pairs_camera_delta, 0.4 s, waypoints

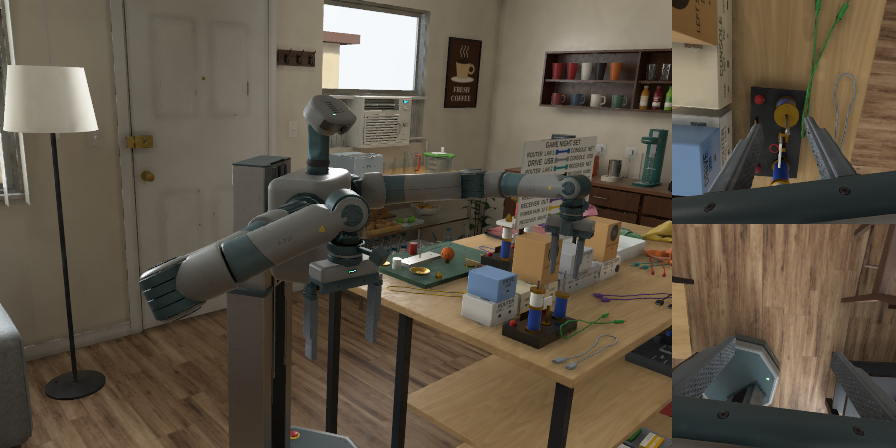R 12 227 1068, -3 97 24, -82 11 -56, 128. L 686 144 1687, -3 97 24, 80 17 -57, 56. Base. Camera 712, 3 -97 -24

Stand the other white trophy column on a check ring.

R: position x=+0 y=+0 z=+0 rotation rx=-0.1 ry=+0.0 rz=+0.0 | L: position x=-69 y=-68 z=+63 rotation rx=-0.1 ry=-0.1 rz=+0.4 grip=-8 | base forward=+0 left=+0 turn_left=+0.0
